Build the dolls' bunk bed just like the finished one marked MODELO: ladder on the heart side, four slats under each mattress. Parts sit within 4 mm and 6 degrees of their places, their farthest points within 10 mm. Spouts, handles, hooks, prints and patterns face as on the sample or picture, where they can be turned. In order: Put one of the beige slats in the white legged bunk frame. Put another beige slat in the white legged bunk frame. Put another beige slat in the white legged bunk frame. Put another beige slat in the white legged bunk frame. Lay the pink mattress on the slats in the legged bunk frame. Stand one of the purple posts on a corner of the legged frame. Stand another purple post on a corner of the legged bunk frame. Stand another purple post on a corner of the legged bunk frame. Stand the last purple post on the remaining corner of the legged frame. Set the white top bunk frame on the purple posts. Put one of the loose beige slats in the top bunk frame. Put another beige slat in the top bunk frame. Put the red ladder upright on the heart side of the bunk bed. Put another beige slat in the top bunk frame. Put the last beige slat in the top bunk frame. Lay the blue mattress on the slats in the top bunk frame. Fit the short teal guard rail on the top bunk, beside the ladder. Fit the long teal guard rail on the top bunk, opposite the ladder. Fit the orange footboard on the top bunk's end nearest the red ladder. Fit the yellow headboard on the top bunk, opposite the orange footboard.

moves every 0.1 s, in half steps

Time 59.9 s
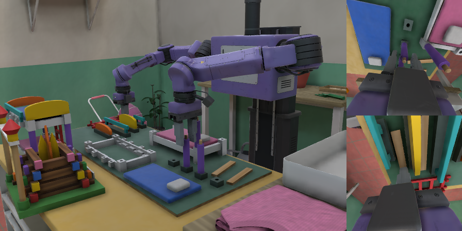C515 R441605636500600500422500438000e494532699 L509590493501600501579499561040e590521479

Re500500500 L500548500
L500526500
L502514500500502500461
hold
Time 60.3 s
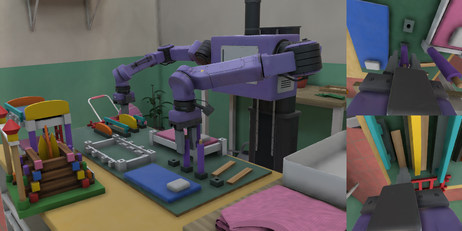C515 R441605636500600500422500438000e494532699 L509595493501600501579499561021e590525478

hold
hold
L500496500
L500476500
L504454501500498500500
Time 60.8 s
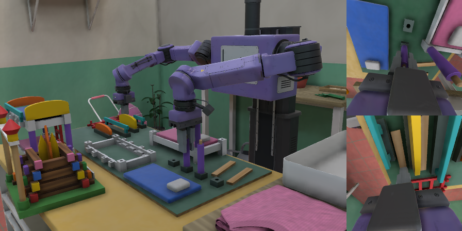C515 R441605636500600500422500438000e494532699 L509594493501600501579499561020e590524478

L534438507500490500500
L568436514500482500500
L602444530500470500500e592462481
L620454549500462500500e605472482
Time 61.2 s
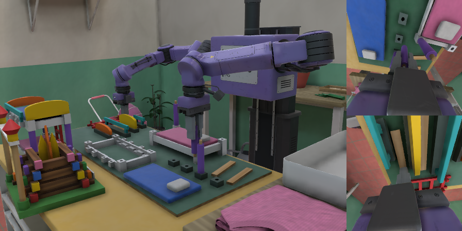C515 R441605636500600500422500438000e494532699 L518583495500600501573500568020e600518476

L620462575500456498500e590472492
L608468598500454498500e569472498
L586476619502454498500e532466506
L563486628502456498500e500464508
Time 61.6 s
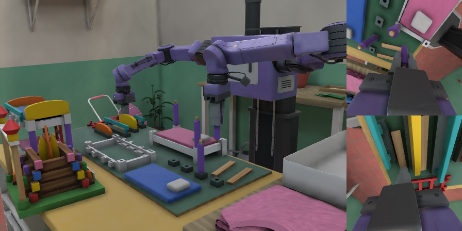C515 R442605636500600500422500438000e494532699 L537577511499600500553501585020e613513475

L539502610502466498500e473470510
L523516583502476498500e465480509
L510518547502486500500e475494505
L504510522
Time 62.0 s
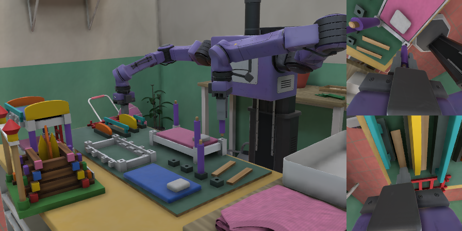C515 R441605636500600500422500438000e494532699 L542579527500600500538500593020e608509477

hold
L500500502500500500500
hold
L500500500
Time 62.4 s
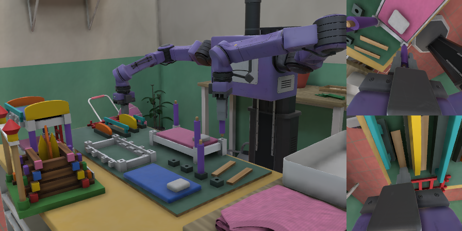C515 R442605636500600500422500438000e494532699 L542579527500600500537500593020e608509477

hold
L502504498
L500510498
L500516500
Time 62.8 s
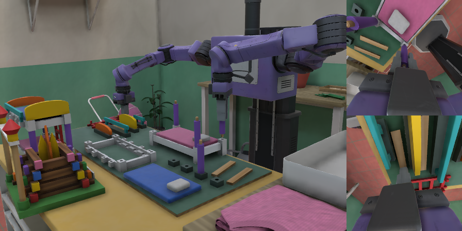C515 R441605636500600500422500438000e494532699 L542580527500600500537500593020e608509477

L500518500
L500518500
L502516500
L502512500
